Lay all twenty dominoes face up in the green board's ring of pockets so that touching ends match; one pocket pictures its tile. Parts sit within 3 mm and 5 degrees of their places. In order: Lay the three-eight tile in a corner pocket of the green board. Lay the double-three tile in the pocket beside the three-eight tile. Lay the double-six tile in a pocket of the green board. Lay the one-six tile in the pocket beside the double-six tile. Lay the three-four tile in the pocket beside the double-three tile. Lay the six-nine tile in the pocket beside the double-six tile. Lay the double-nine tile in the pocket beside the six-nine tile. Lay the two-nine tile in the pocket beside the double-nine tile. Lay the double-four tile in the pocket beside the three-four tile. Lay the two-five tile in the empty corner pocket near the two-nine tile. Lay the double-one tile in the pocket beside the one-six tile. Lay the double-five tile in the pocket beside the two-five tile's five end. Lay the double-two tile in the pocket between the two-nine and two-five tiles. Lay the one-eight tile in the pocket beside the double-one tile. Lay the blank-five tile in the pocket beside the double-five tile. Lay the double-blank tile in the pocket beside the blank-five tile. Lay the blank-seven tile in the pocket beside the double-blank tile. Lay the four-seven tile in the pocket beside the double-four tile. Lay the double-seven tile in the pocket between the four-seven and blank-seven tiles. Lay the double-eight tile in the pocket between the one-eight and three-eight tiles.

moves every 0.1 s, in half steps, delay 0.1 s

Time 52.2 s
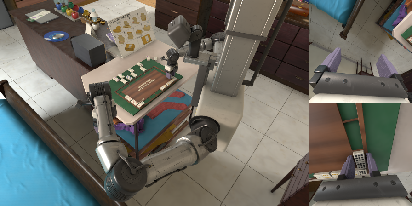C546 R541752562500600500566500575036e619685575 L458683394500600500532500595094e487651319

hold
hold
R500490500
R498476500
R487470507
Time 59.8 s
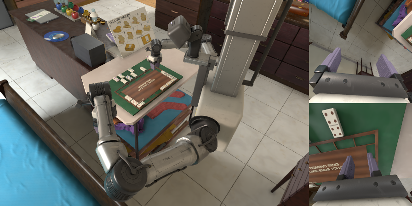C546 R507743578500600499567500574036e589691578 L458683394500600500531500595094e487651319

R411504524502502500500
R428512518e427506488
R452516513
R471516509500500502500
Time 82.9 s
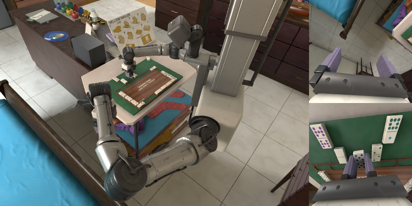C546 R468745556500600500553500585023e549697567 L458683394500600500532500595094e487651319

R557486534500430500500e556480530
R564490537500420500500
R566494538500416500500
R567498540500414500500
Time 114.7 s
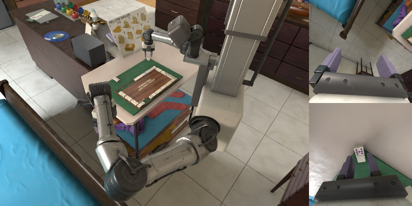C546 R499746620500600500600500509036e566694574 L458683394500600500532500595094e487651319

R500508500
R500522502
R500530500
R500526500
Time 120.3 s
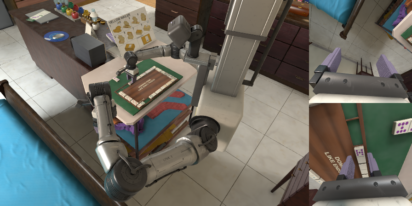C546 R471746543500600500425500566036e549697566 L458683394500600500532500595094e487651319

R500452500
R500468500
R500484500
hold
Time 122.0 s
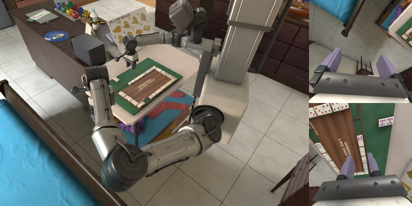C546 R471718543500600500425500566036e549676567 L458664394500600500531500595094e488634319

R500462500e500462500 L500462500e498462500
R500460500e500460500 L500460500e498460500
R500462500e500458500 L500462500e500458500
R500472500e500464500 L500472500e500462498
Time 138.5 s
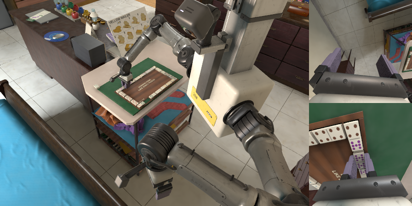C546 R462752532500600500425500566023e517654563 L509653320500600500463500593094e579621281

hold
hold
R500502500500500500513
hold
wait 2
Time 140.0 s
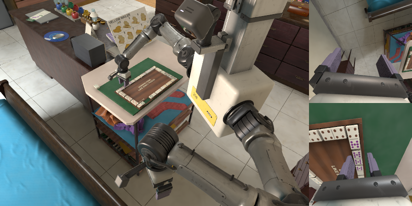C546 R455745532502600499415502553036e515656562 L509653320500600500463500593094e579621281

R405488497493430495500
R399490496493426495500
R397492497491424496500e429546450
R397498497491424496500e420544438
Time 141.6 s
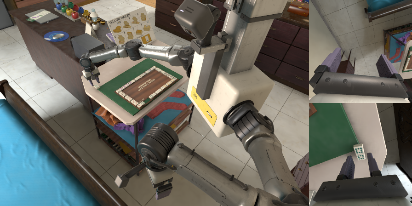C546 R409746531515599492419508442036e480677531 L509653320500600500463500593094e579621281

R506528499
R505530497
R503522497500500500482
R502512498
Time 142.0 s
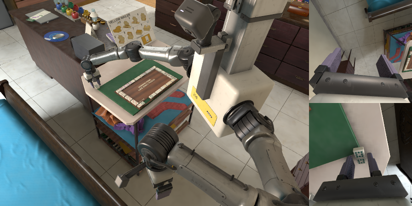C546 R410752531515599492420508441036e480680529 L509653320500600500463500593094e579621281

hold
hold
hold
hold
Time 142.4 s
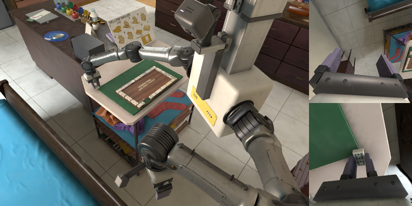C546 R410752530515599493420508441023e480680529 L509653320500600500463500593094e579621281

R498496500
R500478500
R502458500
R514460497502504500500
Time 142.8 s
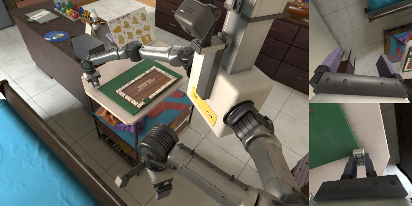C546 R410749530515599493420508441023e480679530 L509653320500600500463500593094e579621281

R531474491504512499500
R557488481506524499500
R580492474508534498500
R597492468510540500500
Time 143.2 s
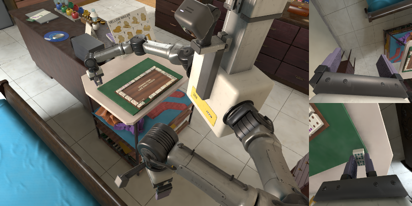C546 R421744527514599495411511455023e491673544 L509653320500600500463500593094e579621281

R607492463512544499500
R610496461512546499500
R610498461512548499500
R608498463512548499500
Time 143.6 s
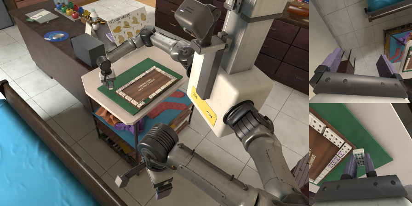C546 R444743519513599500402513487023e503665555 L509653320500600500463500593094e579621281

R608498463511546502500
R608502463511546502500
R608504463511546502500
R608506463511546504500
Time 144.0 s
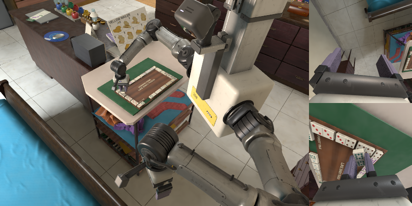C546 R464743512512599504402511518023e510660560 L509653320500600500463500593094e579621281

R608506463511546504500
R608510461511546504500
R603510464511546504500
R587510470509538504500
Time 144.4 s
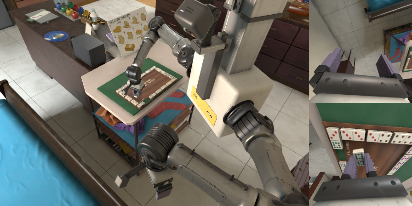C546 R487744504510599509413505549023e514656562 L509653320500600500463500593094e579621281

R568510476507530503500
R542510484504520501500
R523508491502510502500
R510504498
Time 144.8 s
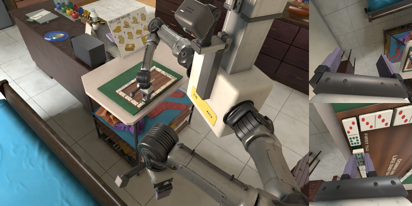C546 R500747499510599511425500566023e514659562 L509653320500600500463500593094e579621281

R504502499500502500500
hold
hold
R498512500
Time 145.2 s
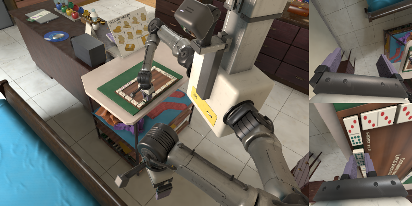C546 R500747499510599511425500566023e514659562 L509653320500600500463500593094e579621281

R498522500
R500524500
R500518500
hold
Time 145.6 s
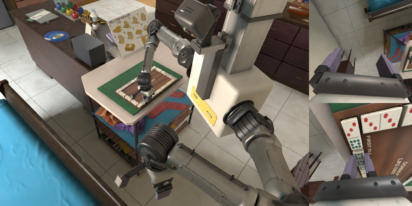C546 R500751499510599511425500566023e513661561 L509653320500600500463500593094e579621281

R500502500
hold
hold
R500502500500500500513
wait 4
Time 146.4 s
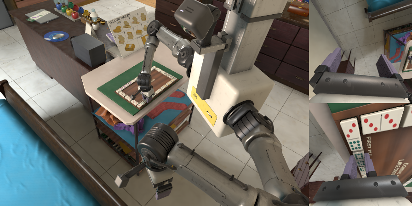C546 R500751499510599511425500566023e512661561 L509653320500600500463500593094e579621281

hold
R500492500
R500480500
R496468501500500502540
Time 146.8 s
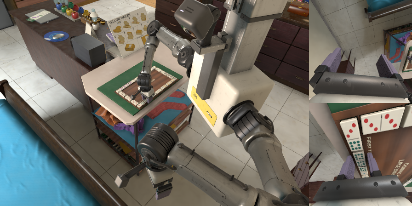C546 R500751499510599511425500566036e513661561 L509653320500600500463500593094e579621281

R489464505497500503540
R479454507493500506540
R468432511490500509540e544452521
R464422512488500511540
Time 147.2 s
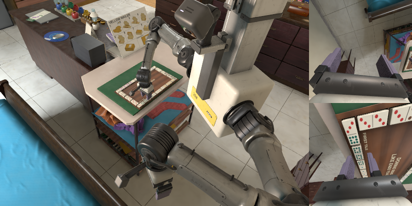C546 R498743500508599509425500566039e516655563 L509653320500600500463500593094e579621281

R468428511488500511540
R477446507492500508537
R484468504
R492484502498500500500
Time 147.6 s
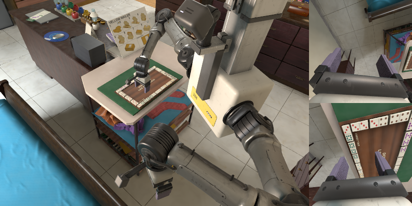C546 R491728502500600501425500566080e527645566 L509653320500600500463500593094e579622281

R496494501498500500500
hold
hold
hold
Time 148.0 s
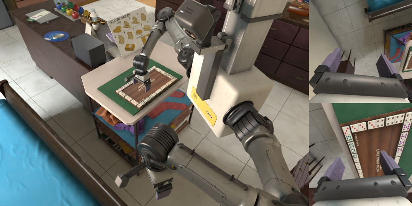C546 R490726503500600500425500566094e527645566 L509653320500600500463500593094e579622281

hold
hold
hold
hold
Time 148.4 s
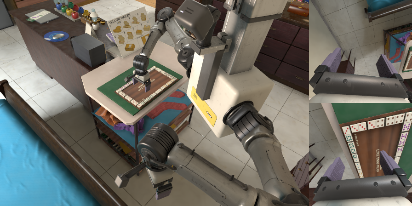C546 R490726503500600500425500566094e527645566 L509653320500600500463500593094e579622281

hold
hold
hold
hold
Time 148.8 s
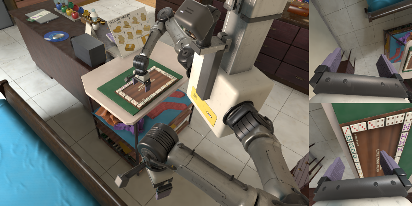C546 R490726503500600500425500566094e527645566 L509653320500600500463500593094e579622281

done
